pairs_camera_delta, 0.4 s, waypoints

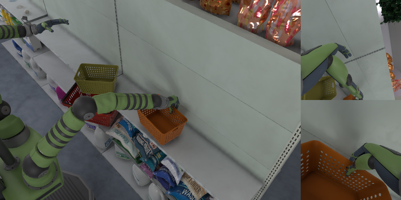R 130 62 1569, 18 58 80, 73 -62 29, 0, tips 15 30 147, 23 45 143, 6 44 144. L -559 -453 1635, 90 22 -37, -43 58 -69, 118, tips 15 27 141, 23 -110 144, 6 -110 144. Camera 1658, -1 -70 -72

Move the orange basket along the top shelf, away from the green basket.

R: position x=+10 y=+23 z=+8 rotation rx=+0.3 ry=-0.5 rz=+0.0 thumb thumb_x=+1 thumb_y=+14 thumb_z=-1 index index_x=-3 index_y=-9 index_z=-4 middle middle_x=+0 middle_y=-7 middle_z=-4 | L: position x=+0 y=+0 z=+0 rotation rx=+0.1 ry=+0.0 rz=-0.1
